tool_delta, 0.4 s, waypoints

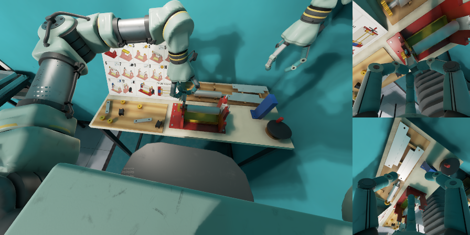R 418 281 458, 0 100 0, -12 0 -99, 66, tips 0 -41 147, 36 21 146, -36 20 146. L 27 351 360, 13 99 -1, 98 -13 -14, 16, tips 0 22 134, 9 -9 130, -10 -9 130. Base. Camera 511, 0 83 56, 100 0 0

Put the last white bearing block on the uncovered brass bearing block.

R500500500500500500501t500501500i500500500m500500500 L499498512499500500485t500492496i498504498m501504499 B500500500
